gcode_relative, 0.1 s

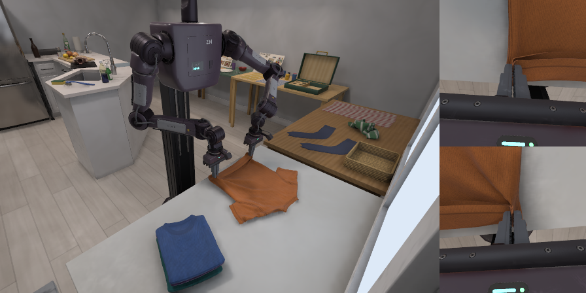R 322 -95 56, 2 0 -100, 1 -100 0, 4. L 320 182 53, -8 0 -100, 1 -100 0, 2. Base. Camera 901 -661 691, -60 62 -51, 71 71 2

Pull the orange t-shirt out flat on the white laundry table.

T1 G91 G1 X-5.1 Y-0.2 Z2.4 A0.0 B-3.0 C0.0 S5.2
T2 G91 G1 X-6.4 Y-0.4 Z3.0 A0.0 B-4.0 C-0.1 S0.0
